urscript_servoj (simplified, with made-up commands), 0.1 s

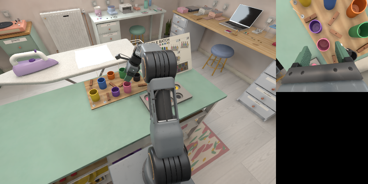R joints 17 39 79 30 65 80, 603 -78 154, 15 43 -89, 93 -36 -2, 72. Torso joints 461. Base. Head -26 48. Camera 11 132 687, 60 -29 -74, -44 -90 0
servoj([0.3007, 0.6756, 1.3806, 0.5303, 1.1270, 1.4010])
rq_move(60)
set_torso([0.461])
set_base([0.000, 0.000, 0.0000])
set_head([-0.4547, 0.8381])

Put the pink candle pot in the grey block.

servoj([0.2974, 0.7113, 1.3837, 0.5601, 1.0718, 1.3981])
